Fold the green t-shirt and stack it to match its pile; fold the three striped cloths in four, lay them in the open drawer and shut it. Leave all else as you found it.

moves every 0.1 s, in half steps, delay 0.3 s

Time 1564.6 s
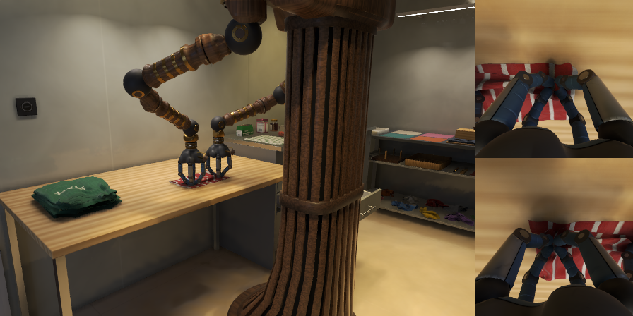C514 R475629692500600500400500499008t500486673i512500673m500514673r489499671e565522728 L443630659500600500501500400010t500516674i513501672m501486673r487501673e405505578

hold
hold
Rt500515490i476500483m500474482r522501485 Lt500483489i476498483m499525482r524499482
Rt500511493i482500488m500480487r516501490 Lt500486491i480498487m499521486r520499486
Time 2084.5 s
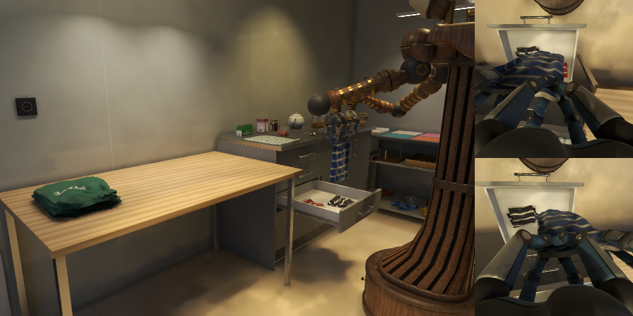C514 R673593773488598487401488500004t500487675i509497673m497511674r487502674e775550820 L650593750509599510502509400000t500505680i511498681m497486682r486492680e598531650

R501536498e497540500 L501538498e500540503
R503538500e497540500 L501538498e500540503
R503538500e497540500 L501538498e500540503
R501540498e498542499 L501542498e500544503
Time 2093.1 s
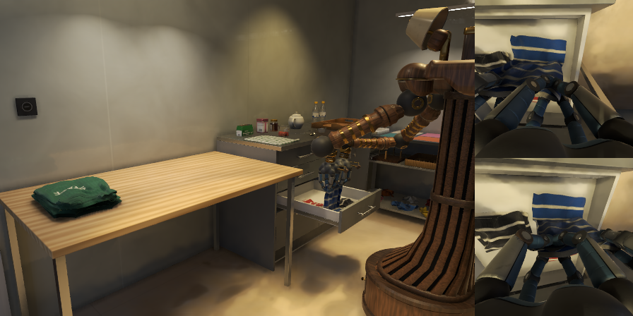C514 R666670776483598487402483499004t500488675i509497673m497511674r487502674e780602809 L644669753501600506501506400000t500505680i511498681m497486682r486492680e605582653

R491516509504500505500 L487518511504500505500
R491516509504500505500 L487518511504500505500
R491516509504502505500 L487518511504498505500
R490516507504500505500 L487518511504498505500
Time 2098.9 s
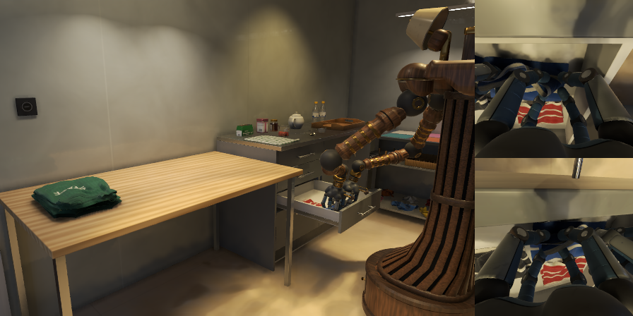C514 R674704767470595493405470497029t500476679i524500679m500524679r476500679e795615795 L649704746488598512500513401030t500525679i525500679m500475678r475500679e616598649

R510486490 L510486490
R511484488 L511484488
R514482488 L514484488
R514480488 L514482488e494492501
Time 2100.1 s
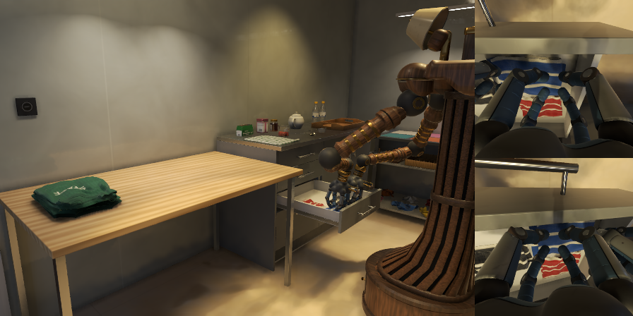C514 R680693762470595493405469497033t500473679i526500679m500526679r473500679e800613797 L654693742488598513500513401033t500527679i526500679m500473678r473500679e613595646

R497482508500500497500t500497500i503500500m500503500r497500500 L499482502500500497500t500503500i503500500m500497500r497500500
R491464516499500494500 L495464504500500493500i504500500
R489456519500500493500t500495500i505500500m500505500r495500500 L490458503499502492500t500505500i505500500m500495500r495500500
R489458519500500493500t500498500i503500500m500503500r498500500 L490458503499502492500t500503500r497500500
R489458519499502492500t500495500i506500500m500506500r495500500 L490456503501500491500t500505500i505500500m500495500r495500500
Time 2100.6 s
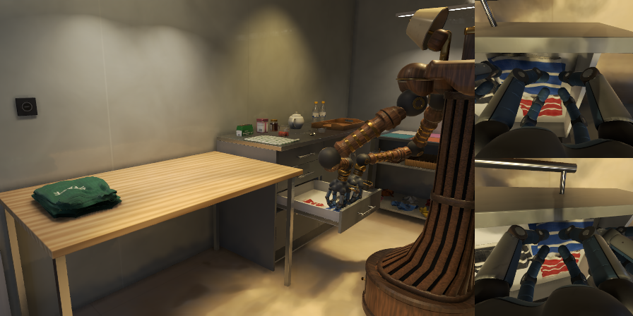C514 R679692763471595493405470497034t500473679i527500679m500527679r473500679e799612797 L654692742489599512501513401034t500527679i527500679m500473678r473500679e613594646

R490458517499502492500t500498500i503500500m500503500r497500500e469480522 L492458504501500491500t500503500i503500500
R489462519500500493500t500494500i506500500m500507500r493500500 L486462510497500493500t500506500i506500500m500494500r494500500
R487464525501500491500t500498500i502500500m500502500r497500500 L481466516497500493500t500502500i503500500m500497500r497500500
R487466525500500490500t500493500i507500500m500507500r493500500 L480466518497500493500t500506500i507500500m500493500r493500500e486476517
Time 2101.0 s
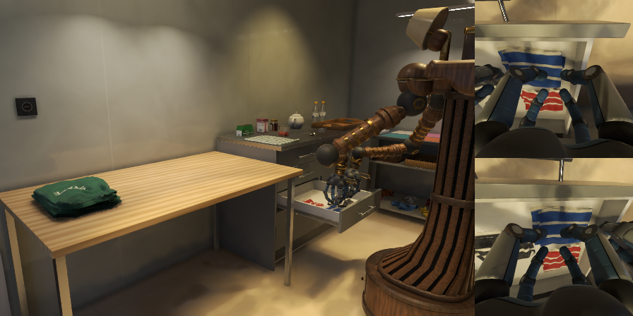C514 R677682767476597492403476498043t500468679i531500679m500531679r469500679e793609801 L652682743495599513501513401044t500532679i532500679m500468678r468500678e610590643

R487466525500500490500t500498500i503500500m500502500r498500500 L479466519497500493500t500503500i503500500m500497500r497500500
R486466527501500491500t500493500i508500500m500507500r493500500 L479466519497500493500t500507500i508500500m500492500r492500500
R487466525501500491500t500498500i503500500m500503500r498500500 L480466518497500493500t500503500i503500500m500497500r497500500
R487466525500500490500t500493500i507500500m500508500r492500500 L478464517496500495500t500507500i508500500m500492500r492500500
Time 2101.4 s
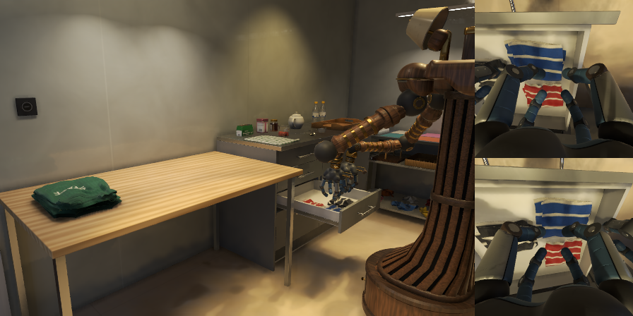C514 R674674772483598492401483498054t500463679i536500679m500537679r463500679e786604806 L648674746501599511501511401054t500537679i537500679m500463678r463500678e607585644

R488468524499500492500t500494500i506500500r493500500 L481468516496500495500
R494480513501500496500m500505500r494500500 L490480510
R499492504
hold
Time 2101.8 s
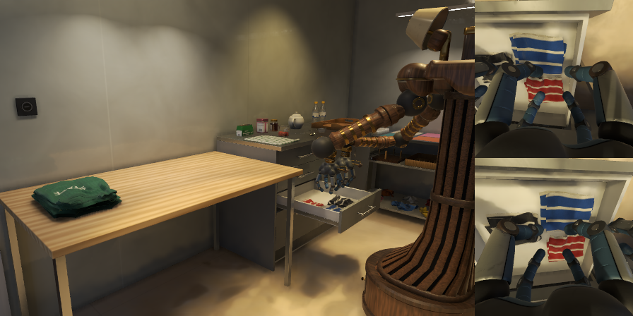C514 R671667778491599492400490498065t500458679i542500679m500542679r458500679e778599810 L644667750506599508502508400067t500543679i543500679m500457678r457500678e604581647

hold
R531500512502500504500t500502500i498500500m500498500r503500500
R559500524505500506500t500505499i493500498m500493498r507500498e571500506
R570500530507502507500t500502500i498500500m500498500r502500500e584496506
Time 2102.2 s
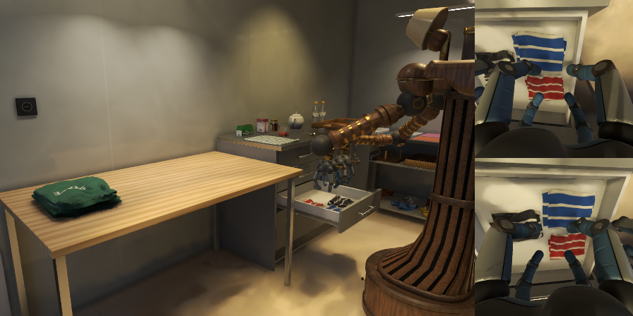C514 R670664780493599492400493498075t500453679i547500679m500547679r452500679e776598812 L642664751507599507502507400075t500547679i547500679m500452678r452500679e604580648

R570500530507500507500t500504500i495500500m500495500r505500500
R567498530507500507500t500504501
R567498530508500506500i496500500m500496500r504500500
R568500529508500506500t500505500i495500500m500496500r505500500
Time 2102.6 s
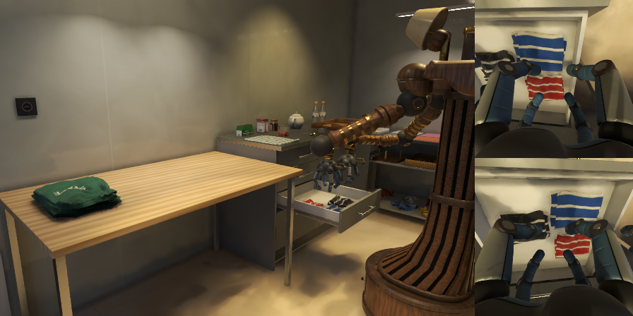C514 R680664785489599496401488499068t500456678i543500678m500543678r457500678e789598812 L642664751507599508502507400075t500547679i548500679m500452678r452500679e604580648

R568500529507500505500t500508497i489500496m500489496r511500496
R567498530505500506500t500517492i475500489m500475489r525500489
R567498530507500507500t500503501i498500501m500498501r502500501
R568500529508500506500t500499503i503500504m500503504r497500504
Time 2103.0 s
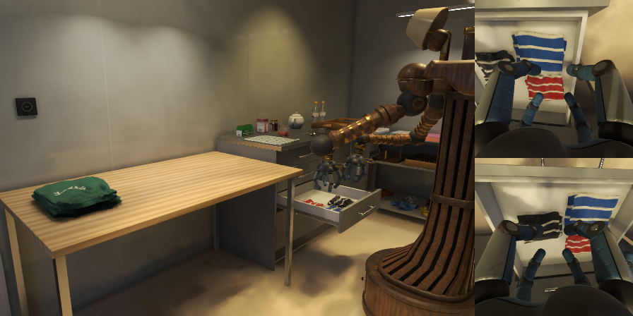C514 R693664791483599501401483498061t500460679i541500679m500540679r460500679e809596811 L642665751507599508502507400075t500547679i548500679m500452678r452500679e604580648

R568500529508500506500t500496504i507500506m500507506r493500506
R565498529507500507500r498500501
R560498526505500506500t500508496i488500495m500488495r512500495
R538500515t500502500i498500500m500498500r502500500
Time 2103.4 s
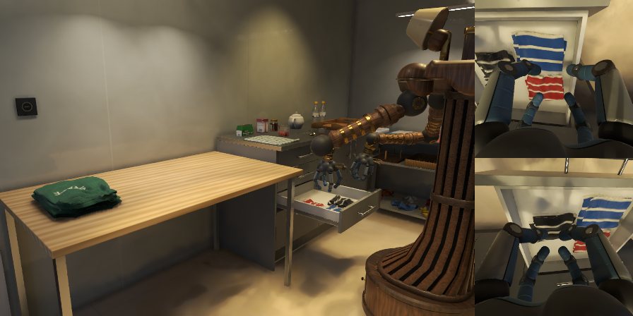C514 R708664798477597506403478496037t500470676i527500675m500527675r473500675e829592807 L642664751507599508502507400075t500547679i548500679m500452678r452500679e604580648

Rt500504499i494500498m500494498r506500498
Rt500509496i487500494m500487494r512500494
Rt500499501i500500501m500500501r499500501
Rt500503499i494500498m500494498r506500498
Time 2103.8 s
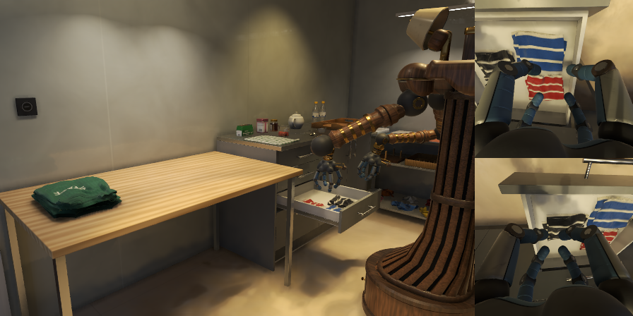C514 R722665805473596511404473495034t500472676i525500676m500525676r474500676e845586801 L642664751507599508502507400075t500547679i548500679m500452678r452500679e604580648

Rt500493504i511500505m500511505r490500505
R501498498t500496502e499508494
Re501532474
Re501550457
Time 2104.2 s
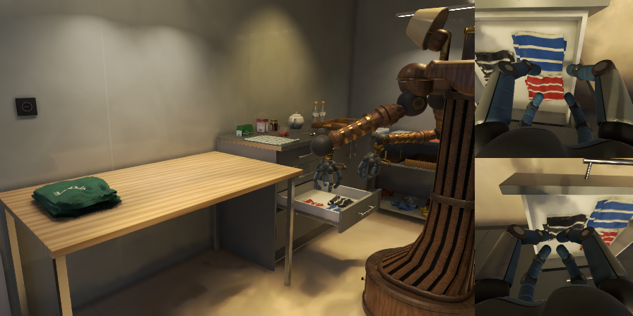C514 R722665805473596511404473495028t500474677i522500676m500522676r478500675e844586801 L642665751507599507502507400075t500547679i548500679m500452678r452500679e604580648

Re499554450
Re494554449
Re491554450
Re490552449
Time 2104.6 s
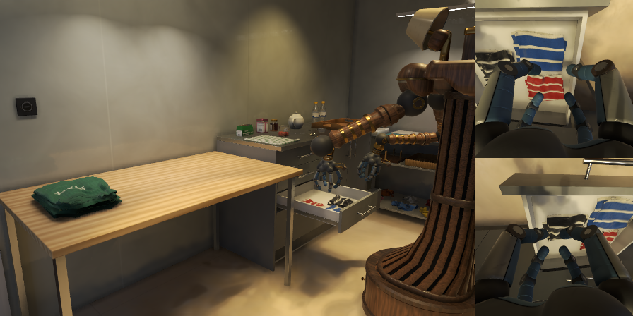C514 R722665805473596511404473495039t500470679i529500679m500529679r471500678e845592796 L642665751507599507502507400075t500547679i548500679m500452678r452500679e604580648

Re485550448
Re483548448
Re480546449
Re478546448
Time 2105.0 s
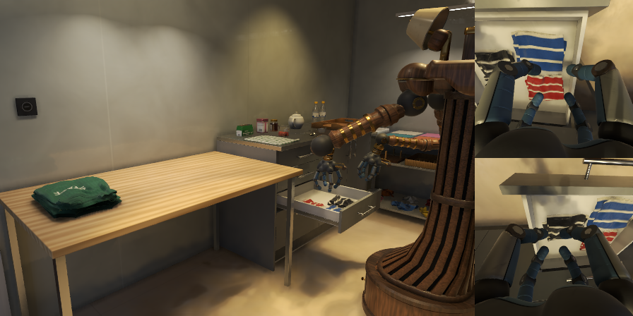C514 R722665805473596511404473495040t500470679i530500679m500529679r471500678e844604784 L642665751507599507502507400075t500547679i548500679m500452678r452500679e604580648

Re475544448
Re474542450
Re474536454
hold
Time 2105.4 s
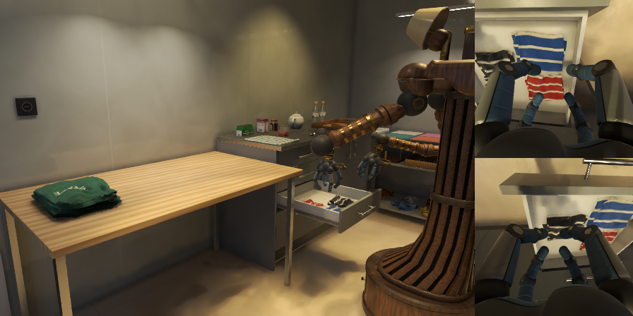C514 R722665805473596511404473495040t500470679i530500679m500530679r471500678e841614772 L642665751507599507502507400075t500547679i548500679m500452678r452500679e604580648

R500498500
hold
hold
hold
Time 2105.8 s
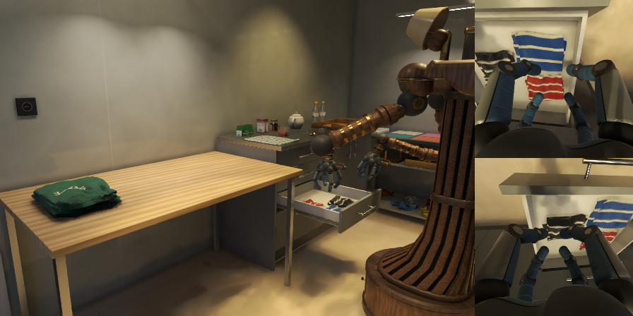C514 R722665805473596511404473495040t500470679i530500679m500530679r471500678e836621763 L642664751507599508502507400075t500547679i548500679m500452678r452500679e604580648

B497500500
B488500500
R502498497502500501500 B475500500
B462500500
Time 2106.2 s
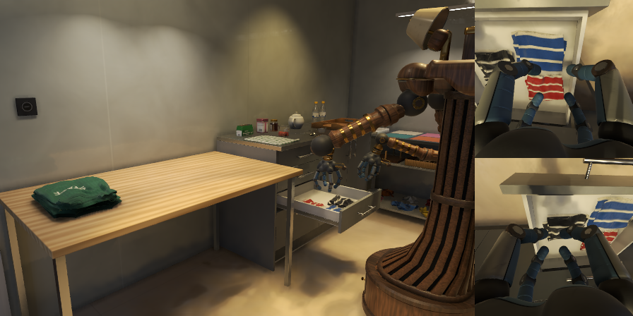C514 R722665805473596511404473495040t500470679i530500679m500530679r471500678e836621763 L642665751507599507502507400075t500547679i548500679m500452678r452500679e604580648

B451500499
B444500499
B440500500
B440499500
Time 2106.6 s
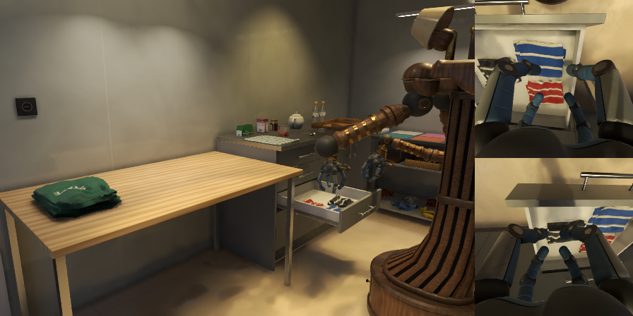C514 R729665798473596511404473495040t500470679i530500679m500530679r471500678e844620756 L649665745507599507502507400075t500547679i548500679m500452678r452500679e611580641

B442499499
B446500499
B454500500
R498498499 B464500500
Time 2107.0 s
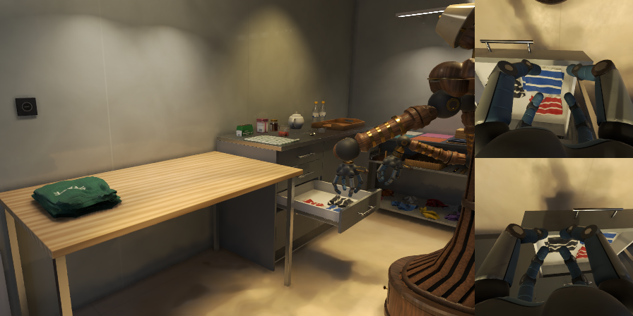C514 R746664782473596511404473495040t500470679i530500679m500530679r471500678e863620737 L666664728507599507502507400075t500547679i548500679m500452678r452500679e630580623

B475500500
B488500500
hold
hold
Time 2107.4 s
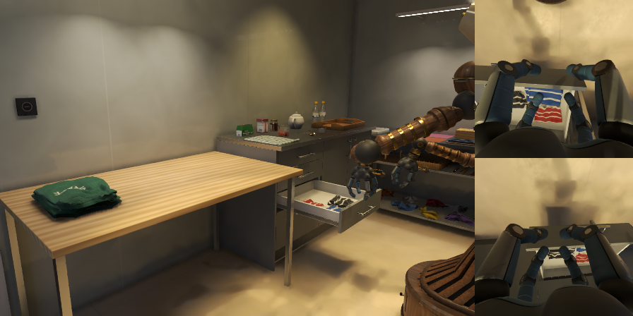C514 R762664766473595512404473495040t500470679i530500679m500530679r471500678e878621723 L683664713507599508502508400075t500547679i548500679m500452678r452500679e645580609

R490524507509500509500t500504500i497500500m500497500r503500500e530478514 B500500500
R484546513519500518500t500505500i496500500m500495500r504500500e553460523
R484554516521500522500i495500500e552460520
R480554518523500523500t500506500i493500500m500493500r506500500e540468513
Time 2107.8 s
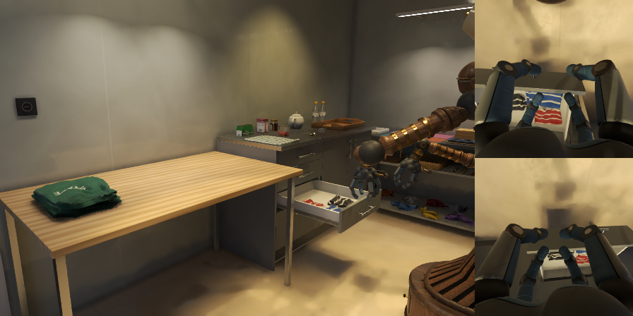C514 R765665763473596511404473495040t500470679i530500679m500530679r471500678e880621721 L685665710507599507502507400075t500547679i548500679m500452678r452500679e647580607

R477556518523500523500t500510500i489500500m500490500r511500500e527476507
R478556517521500522500t500506497i491500496m500491496r509500496e517484504
R479550519516500519500t500501500i498500500m500498500r501500500e504488518
R475546521514498515500t500503500i497500500m500496500r503500500e491490533
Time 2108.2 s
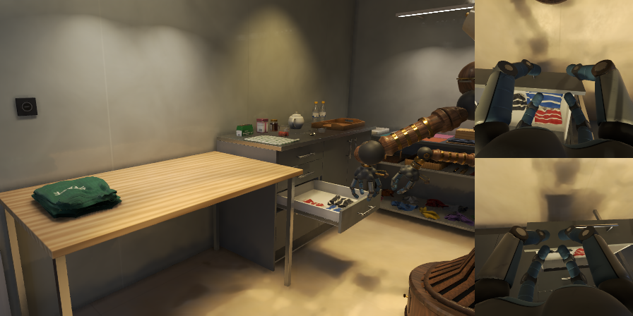C514 R760676768460588525409461491029t500476679i525500679m500525679r475500679e890613725 L686664709507599508502507400075t500547679i548500679m500452678r452500679e647580607

R475544524514498512500t500501502i499500502m500499502r500500502e482492536
R475544524511500513500t500504501i496500501m500496501r503500501e478498531
R475544524511500513500t500504500i495500500m500495500r504500500e473504525
R473544525512500511500t500505500i495500500m500495500r505500500e470510518
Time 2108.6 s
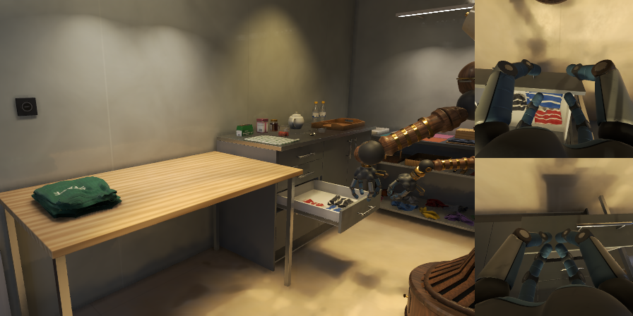C514 R754687773448578536415450485017t500481678i518500678m500518678r481500678e891610729 L686665709507599507502507400075t500547679i548500679m500452678r452500679e647580607

R474544526512500511500t500506500i494500500m500494500r505500500e466516510
R477540523512500511500t500505500i494500500m500494500r505500500e469524492
R486524512507500507500t500506500i493500499m500493499r505500500
Rt500506499r507500499
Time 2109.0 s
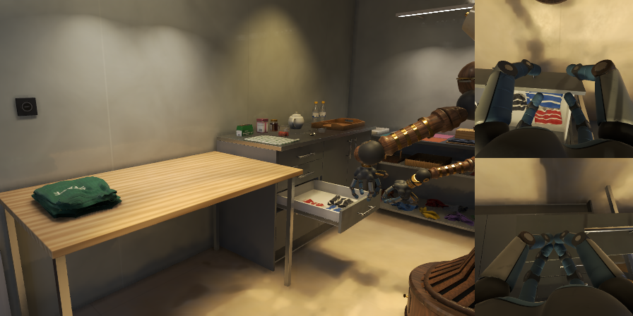C514 R749696778442571541419445481008t500486679i514500679m500514679r484500679e885611734 L686664710507599507502507400075t500547679i548500679m500452678r452500679e647580607

Rt500507497i490500495m500490495r508500496
Rt500507496i489500495r508500496
Ri490500495m500491495
Rt500507496i490500495m500490495r508500496
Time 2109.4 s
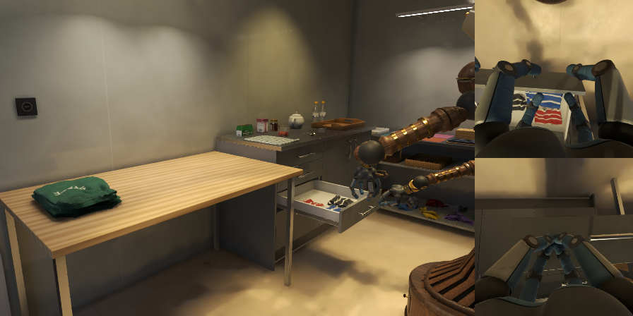C514 R744703782438564545422441477003t500489681i512500681m500511681r487500681e881614733 L686665710507599507502507400075t500547679i548500679m500452678r452500679e647580607

R498498503
R491500509502500501500m500491495
R487500511
R489500509502500501500t500506497i491501495m499491495
R490500510t500506496
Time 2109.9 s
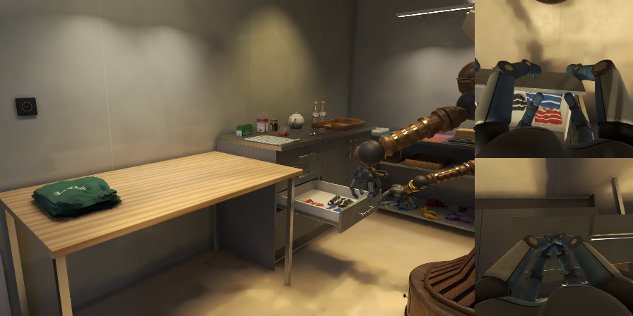C514 R744703783438564545422441477001t500490680i511500681m500511681r488500680e881614733 L686664710507599507502507400075t500547679i548500679m500452678r452500679e647580607

R490498510502500501500
R489498509
R489498509500500503500t500506497i492501495
R489498509502500504500m499492495r507500496
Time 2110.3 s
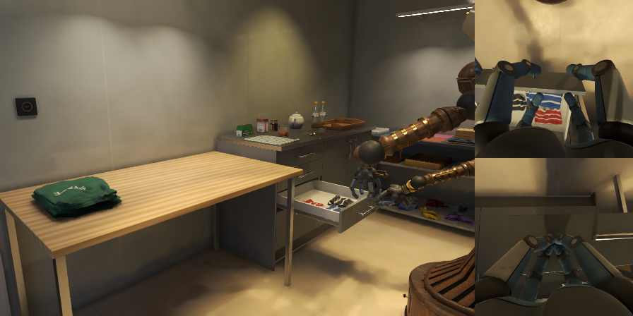C514 R741703786438563546423441477001t500490680i511501681m499511681r488500680e878615734 L686665710507599507502507400075t500547679i548500679m500452678r452500679e647580607

R489500512
R485500514t500506496r506501496
R481498516503500502500t500505497i492501496m498492496
R480498518
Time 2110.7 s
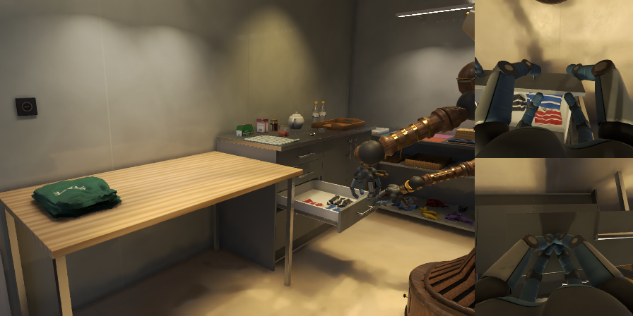C514 R739703788436562546424440476001t500490680i511500681m500510681r489500680e876616734 L686664710507599507502507400075t500547679i548500679m500452678r452500679e647580607

R480498518503500502500t500505497i493500496m498493496
R482498519r506502497
R482498519503500502500
R477498523505500503500t500505497m497493496
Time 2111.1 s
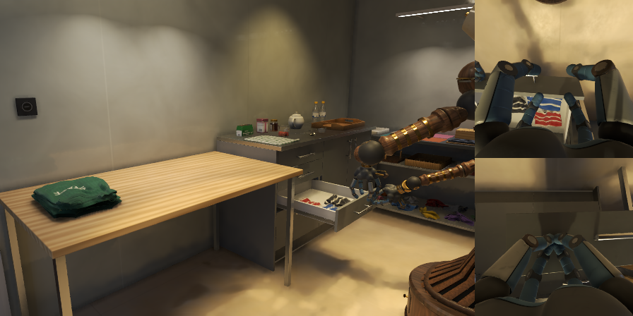C514 R735704791436560547425439475001t500489680i511500681m500510680r488500679e873617734 L686665710507599507502507400075t500547679i548500679m500452678r452500679e647580607

R469498530r505502497
R464496533502502504500
R464496533504502505500t500505497i493500496m498494496
R467498533505500503500t500504497
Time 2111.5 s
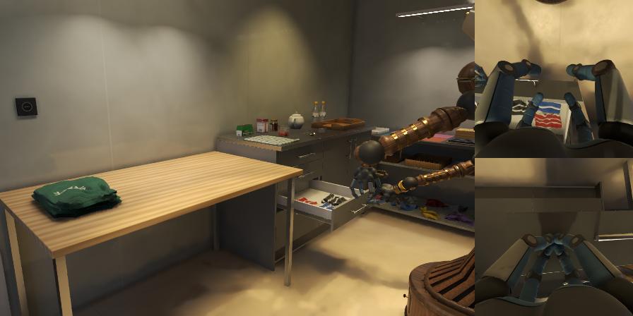C514 R731704796435558549426438474001t500489680i511500680m500510680r488500679e868619735 L686664710507599507502507400075t500547679i548500679m500452678r452500679e647580607

R467498533505500503500i494500496
R465498532505500503500
R468498531505500503500r504502498
R468496531
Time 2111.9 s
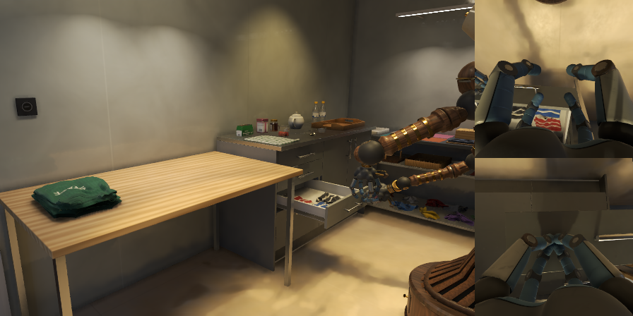C514 R723704804433555550427437473002t500489679i511500680m500510679r488500679e860621737 L686664710507599507502507400075t500547679i548500679m500452678r452500679e647580607

R467496533504500505500m499495497
R466496535
R467498533505502503500
R468498531505502503500
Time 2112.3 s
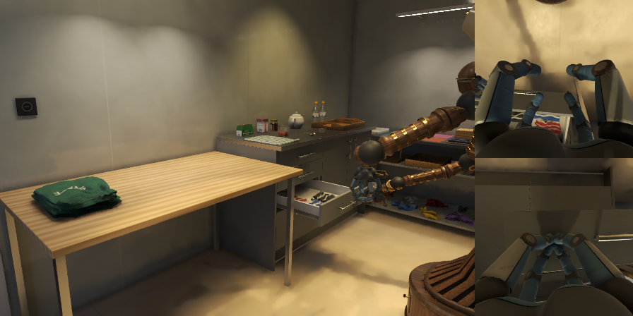C514 R715704811432553551429436471002t500489679i512500680m500510679r489499679e852622739 L686664710507599507502507400075t500547679i548500679m500452678r452500679e647580607

R468498531505500503500t500504498i494500497r503502498
R466498530t500499500i499500500m499500500r499501501
R465498532503500502500t500500499r500502501
R467496533504502505500
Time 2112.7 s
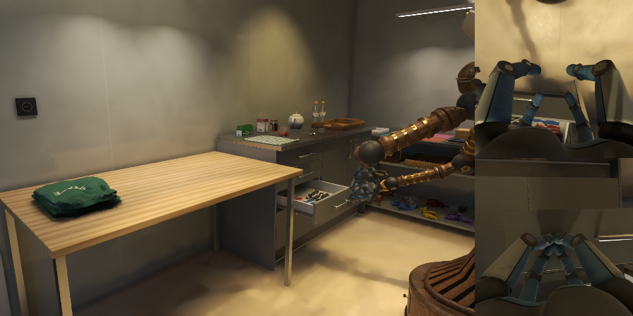C514 R709704818431550553430435470002t500489679i512500680m500511679r489500679e842623739 L686665710507599507502507400075t500547679i548500679m500452678r452500679e647580607

R468496531504502505500t500501499i498500499
R468498531505500503500r501502500
R468496531505500503500t500501499
R475496524t500498498i498501497m499500497r499502498
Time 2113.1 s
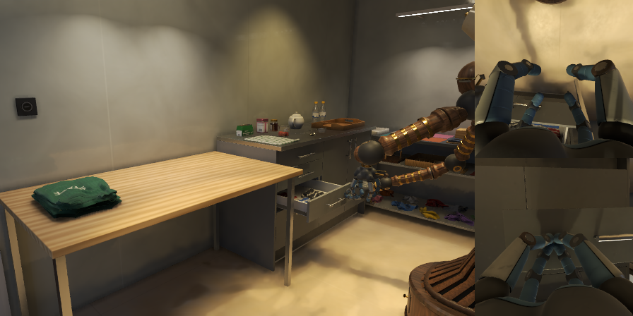C514 R700704826429546554432434468005t500487679i513500680m500512680r488500679e831624740 L686665710507599507502507400075t500547679i548500679m500452678r452500679e647580607

R485496514t500499497i496501496m499498496r501502497
R490496510502502501500t500500498m499498497
R491496509t500503498i493501496m499494496r505502497
R490496510502500501500t500502499i495501497m498495498r503502498
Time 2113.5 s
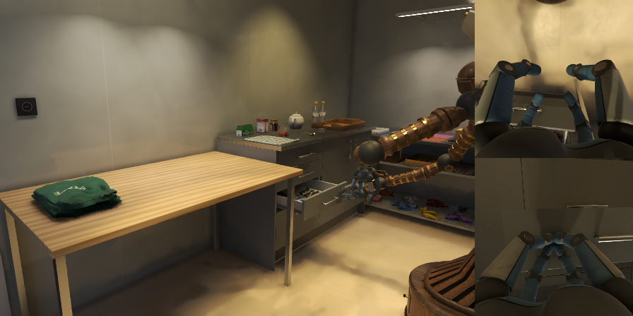C514 R694704832428544554434433466006t500486678i512500679m500512679r488500678e820623740 L686665710507599507502507400075t500547679i548500679m500452678r452500679e647580607

R490496510t500501500i497501498m499498499r501502500
R494496505i498501499m498499500
R499496502
Rm499498499
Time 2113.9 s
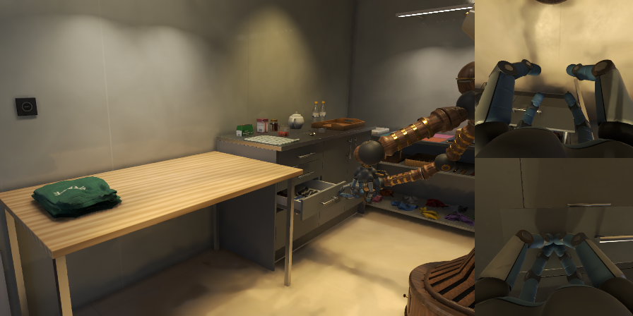C514 R692704834428543555434433466005t500487676i511500678m500511677r489499677e815623739 L686664709507599507502507400075t500547679i548500679m500452678r452500679e647580607

hold
Rm499498499
hold
Rt500501500
hold
hold
Ri497501498
hold
Rt500502499
Rt500502500
hold
hold
Ri496501499
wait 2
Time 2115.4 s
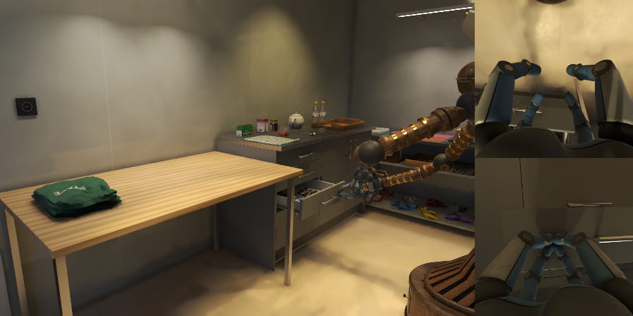C514 R691704835428543555434433466005t500487678i512500678m500512677r489500677e813623739 L686665709507599507502507400075t500547679i548500679m500452678r452500679e647580607

hold
hold
hold
Rr501501499
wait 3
R504496498i497501498 B501500500
R505496496t500502499 B502500500
R506496495 B504500500
R507496493 B505500500
R509498491i496501498 B506500500
R511498491 B507500500
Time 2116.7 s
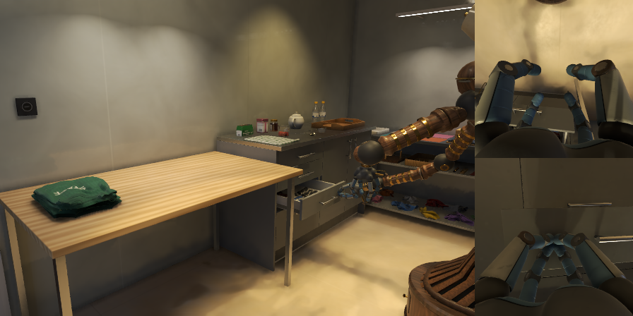C514 R691704835428543555434433466005t500487678i511500678m499512678r488500677e813623739 L685664710507599508502507400075t500547679i548500679m500452678r452500679e647580607

R513496489 B508500500
R514496488 B508500500
R515498486 B509500500
R516496484 B510500500
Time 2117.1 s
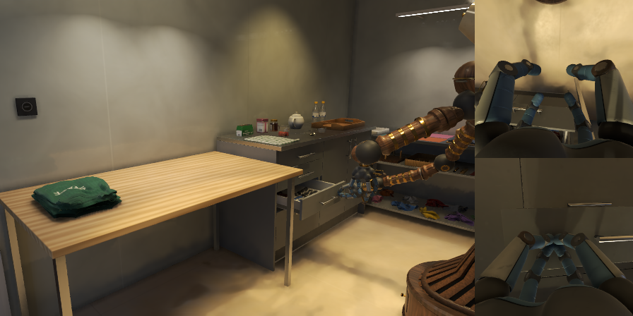C514 R691704835428543555434433466005t500488678i511501678m500512677r488500677e815624740 L683664712507599508502507400075t500547679i548500679m500452678r452500679e645580609

R517498483t500502499 B512500500
R520498482 B512500500
R521498481 B513500500
R522498479 B513500500
